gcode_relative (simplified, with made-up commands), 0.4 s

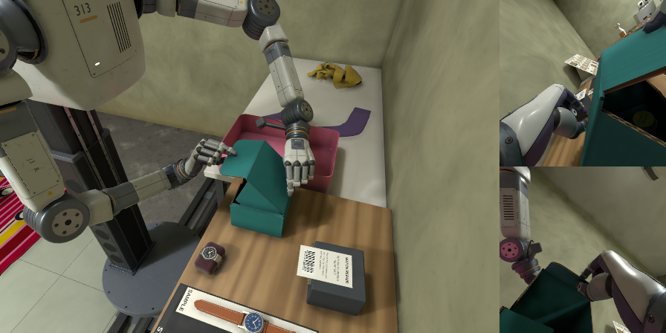R 395 24 967, 100 0 5, -5 0 100, 0, tips 15 43 123, 16 55 125, 7 45 63, -10 41 57, -22 42 52. L 557 15 902, 13 -49 -86, -20 84 -50, 3, tips 8 -34 123, 16 -61 125, 6 -43 75, -10 -40 66, -21 -39 60. Base. Camera 613 -511 1443, -23 71 -66, 95 31 1

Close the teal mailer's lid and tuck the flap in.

T1 G91 G1 X9.5 Y0.1 Z-4.6 A0.0 B-2.7 C0.0 S0.5
T1 M100 (thumb) 0.0 2.7 -1.4
T1 M100 (index) -0.7 1.6 0.3
T2 G91 G1 X0.2 Y0.4 Z-0.2 A0.0 B0.0 C0.0 S6.3
T2 M100 (thumb) 5.9 0.4 -0.4
